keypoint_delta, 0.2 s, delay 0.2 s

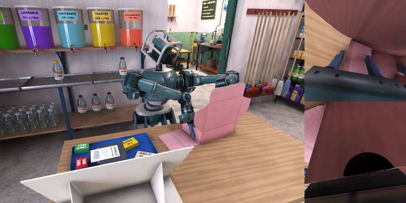R 230 550 809, 24 79 -56, 92 0 39, 2. L 438 502 904, 13 88 -45, -90 -8 -42, 63. Base. Camera 1429, 0 40 92, 100 0 0

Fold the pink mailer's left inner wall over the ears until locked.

R500507501508498502499498498 L496506496505504504514497508 B500500500
